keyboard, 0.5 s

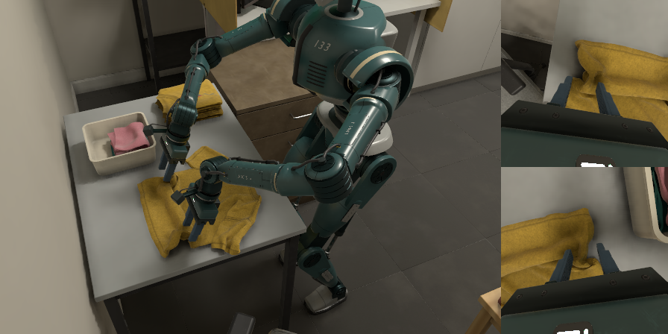R -263 941 994, -37 92 -15, -39 -1 92, 45. L -163 941 768, -37 92 -14, -37 0 93, 45. Base. Camera 988, 0 68 73, 100 0 0

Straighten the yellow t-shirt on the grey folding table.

R> a33 r24 s10 i2 l6 L> a31 r25 s12 i2 l6
